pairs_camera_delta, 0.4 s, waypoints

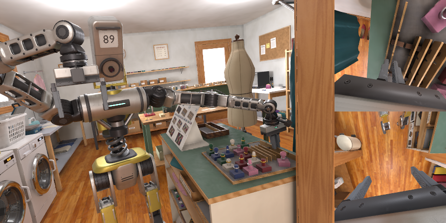R -241 -6 567, 12 98 17, 90 -19 41, 110. L 550 173 987, 26 95 19, -95 29 -15, 11. Base. Camera 447, -12 -98 -17

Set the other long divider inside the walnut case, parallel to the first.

R: position x=+1 y=+0 z=+0 | L: position x=+2 y=+10 z=+2 rotation rx=+0.4 ry=+0.1 rz=+0.1 | base forward=+1 left=+0 turn_left=+0.0
